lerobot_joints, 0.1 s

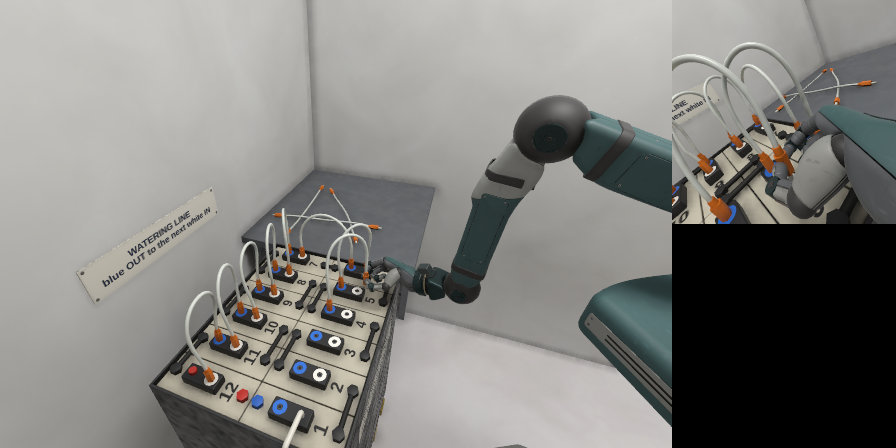R joints -51 65 111 -69 76, 414 497 921, 0 93 -37, 100 0 0, 1, tips 19 35 106, 19 57 109, 6 45 63. Torso joints 744. Base. Camera -173 637 1479, 83 -11 -54, -13 -99 -1
{"j1.pos": -51.2, "j2.pos": 65.1, "j3.pos": 111.1, "j4.pos": -69.1, "j5.pos": 76.4, "grip.pos": 1, "thumb_x.pos": 18.8, "thumb_y.pos": 34.7, "thumb_z.pos": 105.8, "index_x.pos": 18.6, "index_y.pos": 56.6, "index_z.pos": 108.7, "middle_x.pos": 6.3, "middle_y.pos": 44.6, "middle_z.pos": 63.2, "t1.pos": 744.5, "forward.pos": 0.0, "left.pos": 0.0, "turn_left.pos": 0.0}

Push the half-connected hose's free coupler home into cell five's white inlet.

{"j1.pos": -51.2, "j2.pos": 65.6, "j3.pos": 110.5, "j4.pos": -69.4, "j5.pos": 75.8, "grip.pos": 0, "thumb_x.pos": 20.1, "thumb_y.pos": 58.7, "thumb_z.pos": 89.8, "index_x.pos": 24.6, "index_y.pos": 30.6, "index_z.pos": 86.6, "middle_x.pos": 6.3, "middle_y.pos": 44.6, "middle_z.pos": 63.2, "t1.pos": 744.4, "forward.pos": 0.1, "left.pos": 0.0, "turn_left.pos": 0.0}
